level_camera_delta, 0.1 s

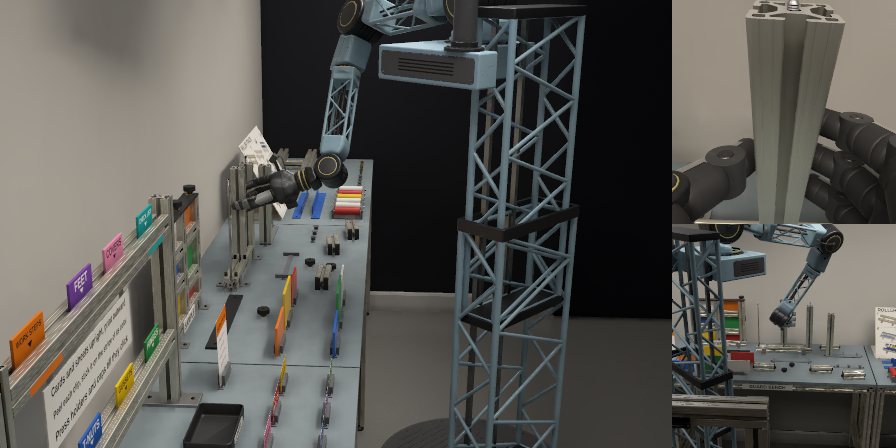R -269 631 2349, -93 35 6, 6 0 100, 30, tips 0 -28 175, 30 26 178, 0 25 177, -30 26 178. Base. Camera 1621, 0 28 96, 100 -1 0

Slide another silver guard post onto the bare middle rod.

R501512500500500500485t500528489i500482494m500486496r500483495 B500500500
